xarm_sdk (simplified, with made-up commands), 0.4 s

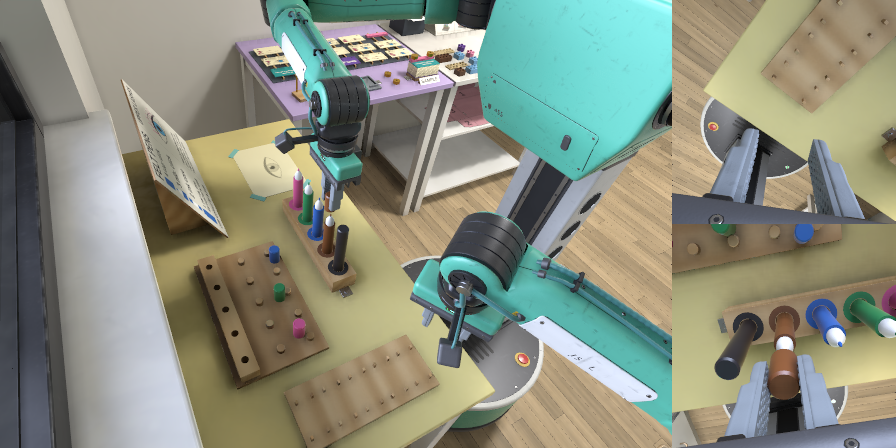R 477 -130 192, 0 0 -100, -8 -100 0, 22. L 477 189 201, -17 -8 -98, 43 -90 0, 40. Base. Camera 812 344 733, -41 -55 -72, -85 53 8
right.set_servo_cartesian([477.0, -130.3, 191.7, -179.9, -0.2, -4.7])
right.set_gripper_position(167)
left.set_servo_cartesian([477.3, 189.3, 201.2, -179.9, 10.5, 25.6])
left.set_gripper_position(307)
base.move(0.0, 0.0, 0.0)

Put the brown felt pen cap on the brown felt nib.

right.set_servo_cartesian([474.2, -130.5, 177.1, -179.8, -0.1, -4.6])
right.set_gripper_position(0)
left.set_servo_cartesian([477.4, 189.4, 201.2, -179.9, 10.5, 25.6])
base.move(0.1, 0.0, 0.0)
